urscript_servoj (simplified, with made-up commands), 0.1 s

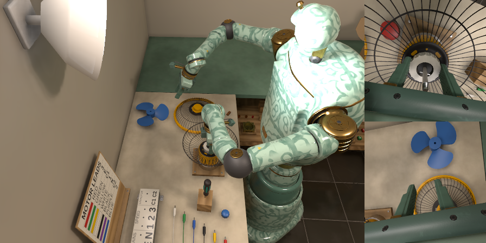R joints 75 56 -79 113 -151 92 34, 510 -267 1011, 42 -2 -91, -6 -100 0, 36. L joints 85 13 -103 100 -129 93 58, 384 12 936, -1 1 -100, 6 100 1, 54. Torso joints 391. Base. Camera 553 761 1964, -4 -66 -75, -100 8 -2
right: servoj([1.3046, 0.9808, -1.3720, 1.9700, -2.6394, 1.5994, 0.6007])
right: rq_move(171)
left: servoj([1.4879, 0.2351, -1.7928, 1.7514, -2.2594, 1.6298, 1.0107])
left: rq_move(129)
set_torso([0.391])
set_base([0.000, 0.000, 0.0000])

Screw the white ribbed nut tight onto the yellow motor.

right: servoj([1.3028, 0.9821, -1.3707, 1.9660, -2.6358, 1.5948, 0.5979])
left: servoj([1.5484, 0.2119, -1.8591, 1.7442, -2.1903, 1.5481, 0.5766])
left: rq_move(137)
set_base([0.000, 0.000, -0.0003])
